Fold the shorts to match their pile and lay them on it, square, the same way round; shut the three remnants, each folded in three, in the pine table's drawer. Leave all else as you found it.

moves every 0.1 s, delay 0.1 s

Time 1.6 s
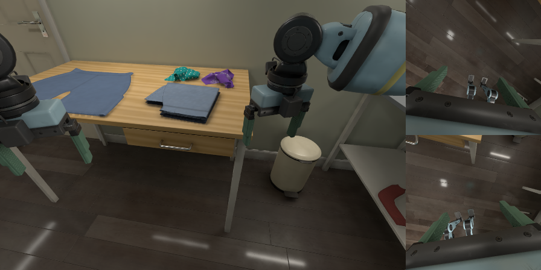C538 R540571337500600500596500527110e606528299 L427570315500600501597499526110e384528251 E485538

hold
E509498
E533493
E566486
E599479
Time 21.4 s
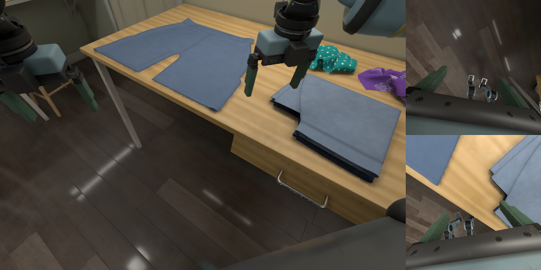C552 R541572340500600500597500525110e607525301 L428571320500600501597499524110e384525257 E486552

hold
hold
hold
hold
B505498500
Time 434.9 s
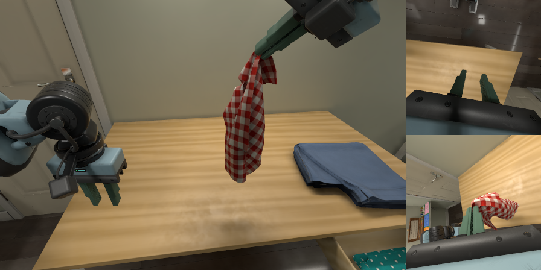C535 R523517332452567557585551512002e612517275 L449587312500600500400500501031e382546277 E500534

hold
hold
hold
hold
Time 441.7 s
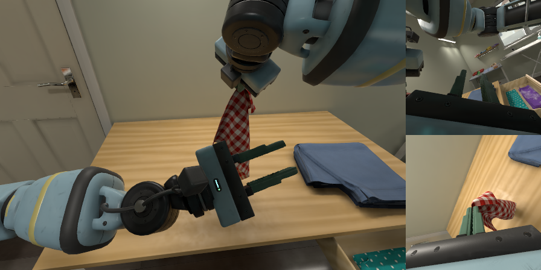C535 R521539355510566574566551445002e587514287 L533547305592472526538562432031e405567289 E500534

L492503523484484489500e511509502
L490508522484484490500e511510501
L489511520484484491500e511509501
L488514518484484493500e511508501
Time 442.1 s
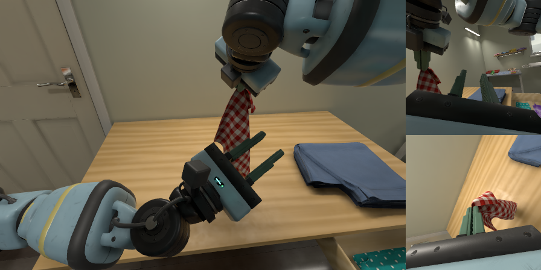C535 R521539355510566574566551445002e587514287 L530549315578468553562537431031e409572290 E500534

L486517516485484495500e510509501
L486519513485485496500e510509501
L485520511486485496500e510507501
L485520509488486497500e509507500
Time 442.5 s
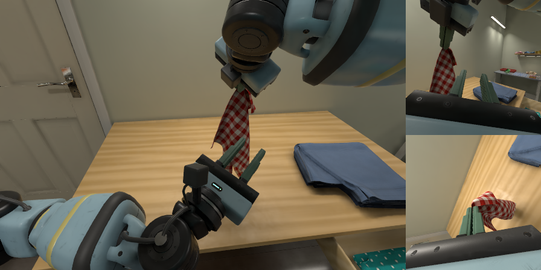C535 R521539355510566574566551445002e587514287 L523557322559479578581515443031e414576290 E500534

L485521506489487498500e508508499
L486521504489488499500e508507499
L487519502490489499500e508506500
L487519501491490500500e507506500
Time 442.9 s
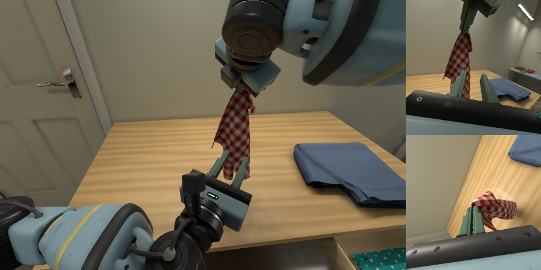C535 R521539355510566574566551445002e587514287 L518565324546490588589505455031e417578290 E500534

L487517501492490500500e506505500
L489514500493492500500e506504499
L491513499494493501500e505503499
L492511498495494501500e505503500
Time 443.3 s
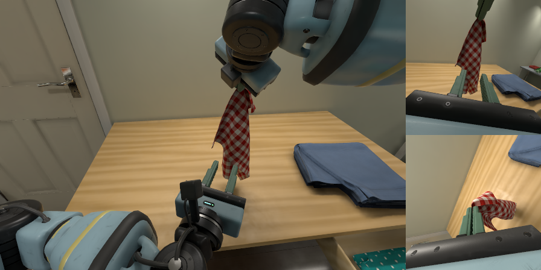C535 R521539355510566574566551445002e587514287 L513572324534501594594501466031e419580290 E500534

L493508498496495501500e504503500
L495507498496496500500e503502500
L497504499
L498502500499499500500
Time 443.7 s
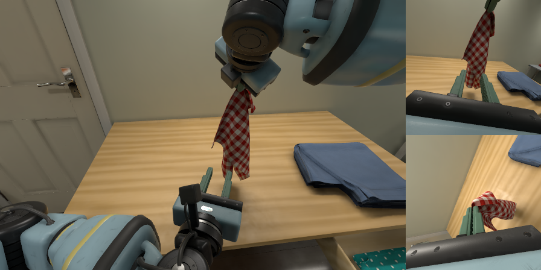C535 R521539355510566574566551445002e587514287 L510576323527506596596500473031e421582290 E500534

L499501500
hold
hold
L496496516502499507500
L493493531503499513500
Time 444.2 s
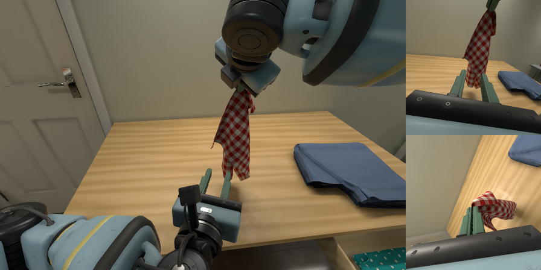C535 R521539355510566574566551445002e587514287 L510576323527507596596501473031e420580290 E500534

L490491538504499516500e488474507
L491492537504499515500e490474506
L496495530502499510500
L501499522
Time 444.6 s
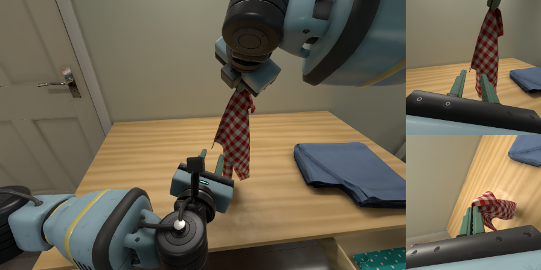C535 R521539355510566574566551445002e587514287 L506573339523507597594523476031e416571292 E500534

L504502517
L504501518
L504501518e504497502
L504501516e504497502
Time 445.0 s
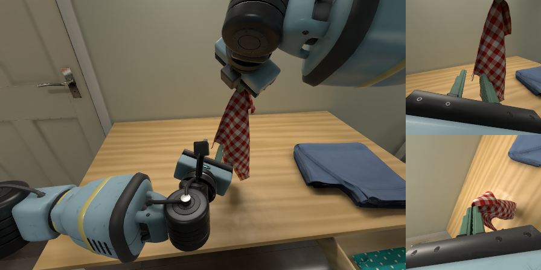C535 R521539355510566574566551445002e587514287 L507573346523507597594525476031e417571293 E500534

L503501510e503497502
hold
hold
hold
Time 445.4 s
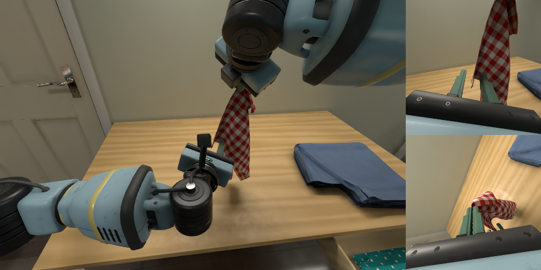C535 R521539355510566574566551445002e587514287 L509573351523507597594525476031e419570293 E500534

hold
L500500501500500500491
L500500501500500500483
L501500501
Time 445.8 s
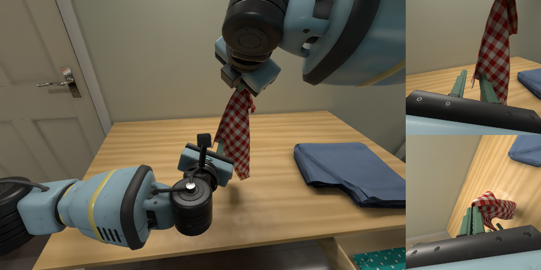C535 R521539355510566574566551445002e587514287 L509573351523507597594525476021e419570294 E500534

L501500501500500500493
hold
L500501501
L500501501500500500495
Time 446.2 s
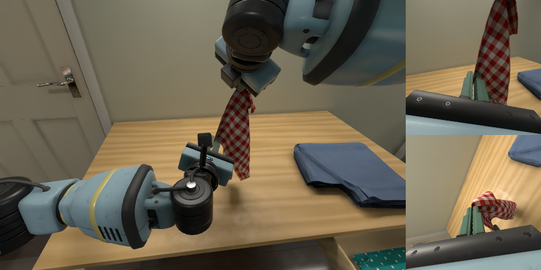C535 R521539355510566574566551445002e587514287 L509573351523507597594525476005e419570294 E500534

L500500501
hold
hold
hold
R500500496497502503500 L494496496496504504500
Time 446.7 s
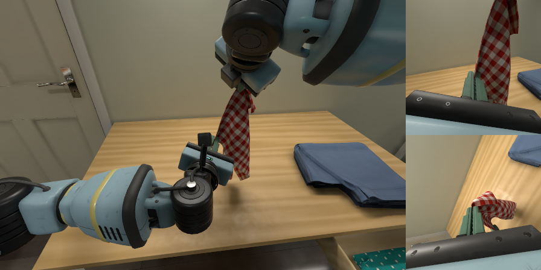C535 R521539355510566574566551445002e587514287 L509573351523507597594524476002e419570294 E500534

R500500492493504506500 L488492491492507508500
R499500490492504507500 L485489489490509510500
R498500490492504506500 L486490489490509510500
R499500491492504506500 L486489490490509510500
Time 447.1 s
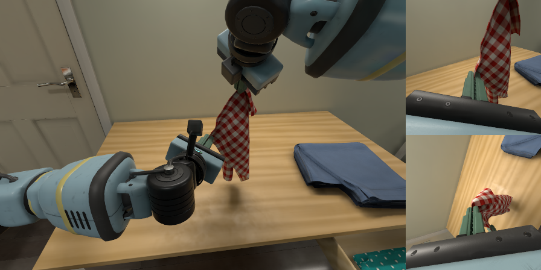C535 R521539351508575566558551436002e587514287 L503569347532523592586533461002e409561292 E500534

R499501491492504507500 L486490490490509510500
R499501490492505507500 L487489490490509510500e480468493
R499500490492505507500 L487489490489508510500e483469493
R498500490492504506500 L487488490489508510500e484471492
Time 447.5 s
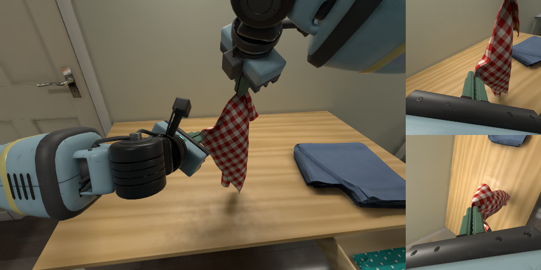C535 R521539348505582558549548428002e587515287 L498565344538538584577538448002e402552290 E500534

R498502490492504506500 L487489489489509510500
R497501490492504507500 L488488489490509510500
R498501490492504507500e502499499 L488489490490509510500
R498501490492504507500 L488489490490509510500
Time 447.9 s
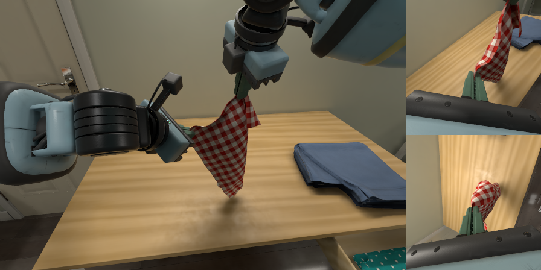C535 R519540343499589546539543419002e587515288 L492560338541558570561540431002e394538286 E500534

R497501490492505507500 L488488490489509510500
R497502490492505507500 L488489489489509511500
R497502490492504506500 L488488489490509511500
R498502490492504506500 L488488490490509510500
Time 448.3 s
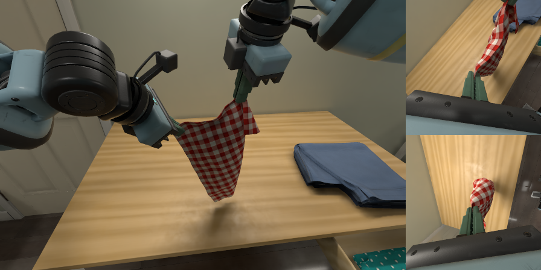C535 R518540339493593537530537412002e588516288 L488555335539572557547537420002e393533284 E500534

R497502490492504507500 L489488490490509510500
R497503490492504507500 L489487490490509510500
R496503490492504507500 L489487489490509510500
R496503490492505507500 L489487489490509510500
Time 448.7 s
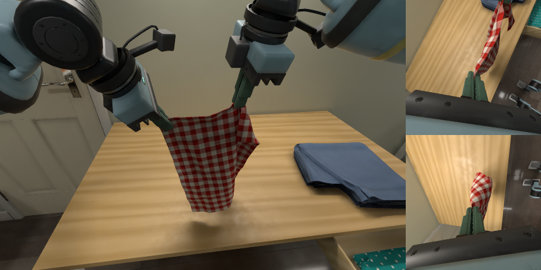C535 R517541335486595527522529407002e589518288 L483550330534585541531531410002e394527283 E500534

R496503490492505507500 L490487490490509510500e511484501
R495503490492504506500 L490486491490508510500
R496503490493504506500 L491487491491508510500
R498502494495502504500 L494492494494505506500
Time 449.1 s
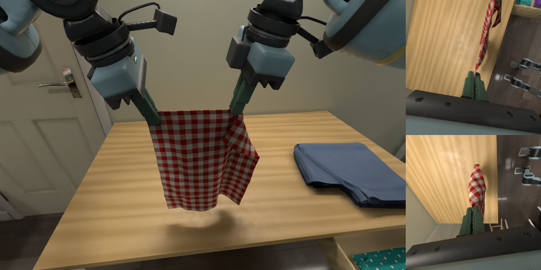C535 R515543330477596516512519402002e590522289 L478544326524595522513519403002e399520284 E500534

hold
R500500500
hold
hold
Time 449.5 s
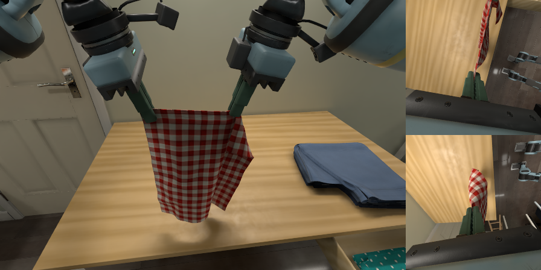C535 R514543329475596514511517402002e591522289 L477543325522595520511517402002e400519284 E500534

hold
hold
hold
hold
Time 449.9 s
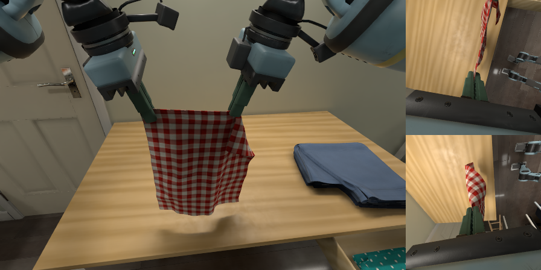C535 R514543329475596514511517402002e591522289 L477543325522595520512518402002e400520284 E500534

hold
hold
hold
hold
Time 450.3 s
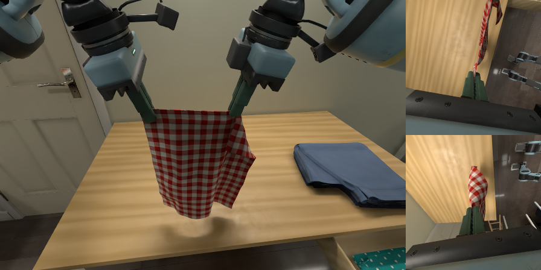C535 R514543329475596514511517402002e591522289 L477543325522595520512518402002e400520284 E500534

hold
hold
hold
hold
